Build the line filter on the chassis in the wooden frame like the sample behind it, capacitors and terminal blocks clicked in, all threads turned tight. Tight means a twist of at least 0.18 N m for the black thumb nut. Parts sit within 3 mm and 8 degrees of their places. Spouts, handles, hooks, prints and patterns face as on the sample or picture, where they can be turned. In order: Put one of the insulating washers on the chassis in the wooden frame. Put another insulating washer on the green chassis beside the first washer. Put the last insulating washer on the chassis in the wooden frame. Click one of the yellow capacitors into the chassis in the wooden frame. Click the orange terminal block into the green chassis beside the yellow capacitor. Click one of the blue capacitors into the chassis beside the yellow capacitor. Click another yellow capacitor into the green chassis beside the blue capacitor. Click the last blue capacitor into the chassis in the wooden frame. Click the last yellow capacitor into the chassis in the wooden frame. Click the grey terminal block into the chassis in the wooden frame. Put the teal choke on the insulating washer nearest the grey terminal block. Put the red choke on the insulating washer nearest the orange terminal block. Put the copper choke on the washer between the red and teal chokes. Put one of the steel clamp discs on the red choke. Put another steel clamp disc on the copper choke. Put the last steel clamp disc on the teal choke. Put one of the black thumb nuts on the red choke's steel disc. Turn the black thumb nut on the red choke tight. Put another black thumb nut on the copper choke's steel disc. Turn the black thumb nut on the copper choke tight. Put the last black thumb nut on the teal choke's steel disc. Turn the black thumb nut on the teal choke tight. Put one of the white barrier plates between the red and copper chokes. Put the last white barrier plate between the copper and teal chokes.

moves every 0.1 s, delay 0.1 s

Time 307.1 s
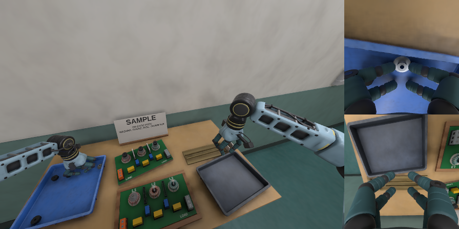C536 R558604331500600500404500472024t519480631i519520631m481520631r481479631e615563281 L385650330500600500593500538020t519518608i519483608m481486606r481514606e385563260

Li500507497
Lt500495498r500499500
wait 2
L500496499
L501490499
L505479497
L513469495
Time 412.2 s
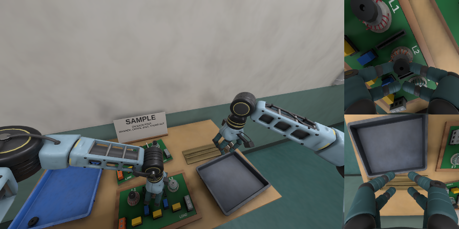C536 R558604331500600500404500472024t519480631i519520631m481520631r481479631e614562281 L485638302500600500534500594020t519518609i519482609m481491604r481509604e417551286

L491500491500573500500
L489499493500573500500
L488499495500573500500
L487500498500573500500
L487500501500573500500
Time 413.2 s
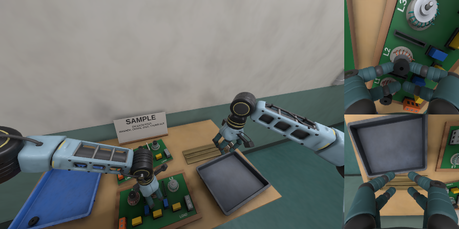C536 R558604331500600500404500472024t519480631i519520631m481520631r481479631e614562281 L477638301500600500552500415020t519518609i519482609m481491604r481509604e411549283

L498500511500573500500
L501500511500573500500
L503500511500573500500e505502503
L506500509500573500500e508501504
L507500507500569500500t500495497i500507496e508501504
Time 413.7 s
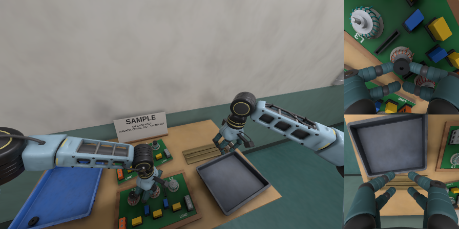C536 R558604331500600500404500472024t519480631i519520631m481520631r481479631e615563281 L477638306500600500446500416020t519518609i519482609m481491604r481509604e411550283

L506499504500548500500t500498499i500503499e506501503
Lt500501500i500499500m500499500r500501500
L500500500501508500500t500503500i500497500m500497500r500503500
Lt500505500i500495500m500494501r500506501
L499500499500500500500t500506500i500494500m500489503r500510503
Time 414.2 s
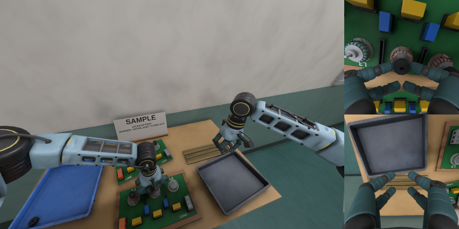C536 R558604331500600500404500472024t519480631i519520631m481520631r481479631e614562281 L479638308500600500410500456024t519520609i519480609m481490604r481511604e414550284

Lt500503500i500497500m500490504r500510504
Li500500499m500492504
Lt500499500i500501500m500495502r500505502
Li500501500m500497501
Lr500502501
hold
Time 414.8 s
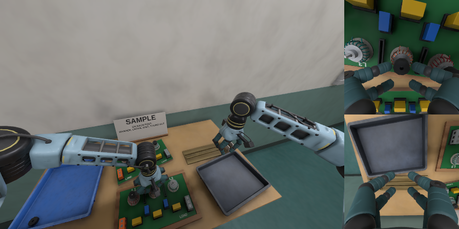C536 R558604331500600500404500472024t519480631i519520631m481520631r481479631e614562281 L479638308500600500411500455031t519523609i519477609m481478609r481522608e414550284

hold
L496499496500475500500
L494499494500450500500
L492499491500433500500
L493499489500429500500e495497497
L496500488500427500500e497497498
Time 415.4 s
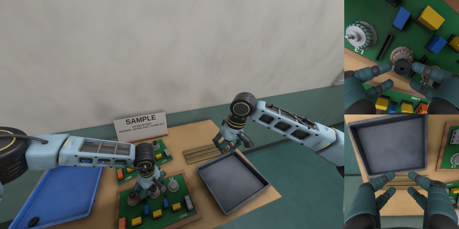C536 R558604331500600500404500472024t519480631i519520631m481520631r481479631e614562281 L477638306500600500441500420031t519523609i519477609m481477609r481523609e412550284

L499500487500427500500e499497499
L501500488500427500500
L503499488500427500500
L505499489500427500500
L507499491500427500500
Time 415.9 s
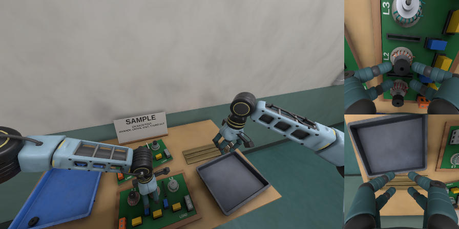C536 R558604331500600500404500472024t519480631i519520631m481520631r481479631e614562281 L477638301500600500546500411031t519523609i519477609m481477609r481523609e411549283

L509500493501427500500e508502504
L511500495501427500500e508500504
L511500498500427500500e511503505
L511500501500427500500e508502504
L510500503500427500500
